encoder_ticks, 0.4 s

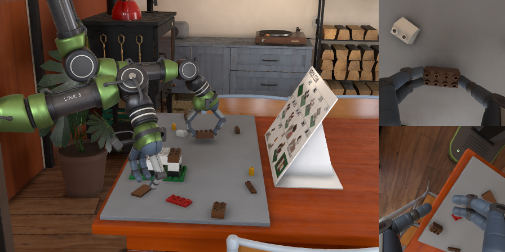R joints -21 -8 110 -39 -91 -109, 428 -160 119, -1 0 -100, -58 82 0, 34, tips 0 -26 130, 12 25 131, -12 25 130. L joints 24 7 82 11 -51 162, 530 409 44, -2 0 -100, 98 19 -2, 57, tips 0 36 137, 12 -38 139, -12 -38 139. Torso joints 692. Base. Camera 605 -1157 610, -8 94 -33, 100 8 0
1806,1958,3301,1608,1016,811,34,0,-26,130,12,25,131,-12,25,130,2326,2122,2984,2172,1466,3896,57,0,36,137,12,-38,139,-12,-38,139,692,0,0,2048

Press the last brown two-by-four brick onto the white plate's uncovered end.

1806,1959,3300,1608,1016,811,35,0,-26,130,12,25,131,-12,25,130,2277,2015,3172,2364,1278,3566,42,0,11,128,12,-15,132,-12,-15,133,692,0,0,2048
